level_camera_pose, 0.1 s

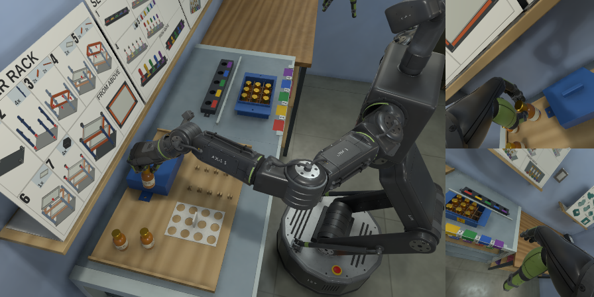R 461 610 1260, 0 100 0, -88 0 48, 96, tips 15 -12 123, 21 106 124, 4 106 125, -13 107 122, -28 104 102. L -223 751 586, -18 98 4, 96 19 -19, 19, tips 15 -28 124, 23 -62 125, 7 -63 125, -10 -42 57, -22 -41 51. Base. Camera 1778, 0 75 66, 100 0 0
R615653565500600500412500548096t500500500i500500500m500500500r500500500l500500500 L444688397482598504596519481019t500500500i500500500m500500500r500500500l500500500 B500500500

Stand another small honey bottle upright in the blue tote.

L453687408483598505595518476004t501487498i500505499m499506498l501501500
